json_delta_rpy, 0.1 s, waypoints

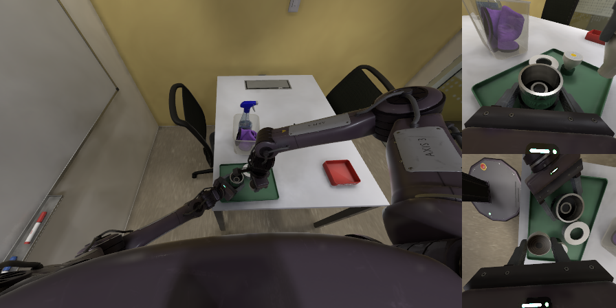R 393 -134 137, 0 0 -100, 99 17 0, 48. L 467 -63 29, 58 -69 -42, -77 -64 0, 79. Base. Head -5 56. Camera 126 -7 784, 56 -5 -83, -8 -100 0

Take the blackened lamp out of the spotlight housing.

{"right": {"position": {"x": -8.6, "y": -9.3, "z": -53.0}, "rotation": {"roll": -0.1, "pitch": 0.1, "yaw": 0.0}, "grip": 0.28}, "left": {"position": {"x": 0.9, "y": -0.6, "z": 0.3}, "rotation": {"roll": 0.0, "pitch": -0.1, "yaw": 0.0}, "grip": 0.59}, "base": {"forward": 0.5, "left": 0.1, "turn_left": 0.0}, "head": {"pan": -0.1, "tilt": 0.0}}
